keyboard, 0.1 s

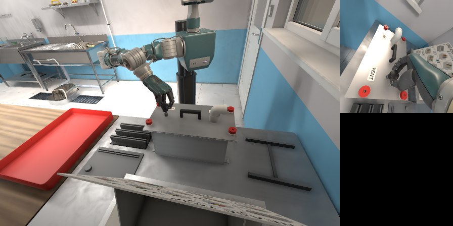R -54 366 575, 1 100 -1, 87 -2 -50, 25, tips 15 26 124, 24 65 126, 7 66 125, -10 43 56, -22 42 51. Base. Camera 587, -5 58 81, 100 9 0

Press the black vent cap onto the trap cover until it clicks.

> a1 f1 x14
